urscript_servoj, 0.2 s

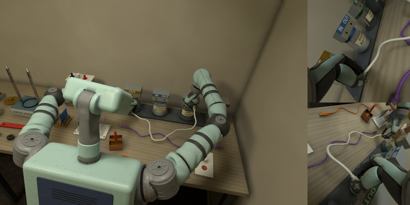R joints 104 65 -69 62 141 -115 -38, 645 -333 148, 11 -45 -89, -9 88 -46, 9, tips 11 25 105, 21 46 106, 6 48 106. L joints 100 44 -72 100 77 -80 74, 607 3 76, 11 7 -99, -85 52 -5, 10, tips 12 -26 105, 20 -47 106, 5 -49 106. Torso joints 113. Base. Camera -235 -238 850, 77 11 -62, 20 -98 7
servoj([1.8129, 1.1315, -1.2059, 1.0761, 2.4691, -2.0111, -0.6629]) # right
rq_move(225) # right
set_thumb([0.011, 0.025, 0.105]) # right
set_index([0.021, 0.046, 0.106]) # right
set_middle([0.006, 0.048, 0.106]) # right
servoj([1.7432, 0.7729, -1.2527, 1.7488, 1.3469, -1.3911, 1.2856]) # left
rq_move(224) # left
set_thumb([0.012, -0.026, 0.105]) # left
set_index([0.020, -0.047, 0.106]) # left
set_middle([0.005, -0.049, 0.106]) # left
set_torso([0.113])
set_base([0.000, 0.000, 0.0000])

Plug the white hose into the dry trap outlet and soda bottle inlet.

servoj([1.8120, 1.1290, -1.2064, 1.0730, 2.4690, -2.0115, -0.6643]) # right
rq_move(254) # right
set_thumb([0.013, 0.039, 0.101]) # right
set_index([0.019, 0.039, 0.103]) # right
set_middle([0.005, 0.040, 0.103]) # right
servoj([1.8208, 0.7954, -1.2219, 1.7513, 1.4642, -1.4514, 1.2807]) # left
rq_move(255) # left
set_thumb([0.014, -0.037, 0.102]) # left
set_index([0.019, -0.042, 0.104]) # left
set_middle([0.005, -0.043, 0.103]) # left
set_base([0.000, 0.000, 0.0001])
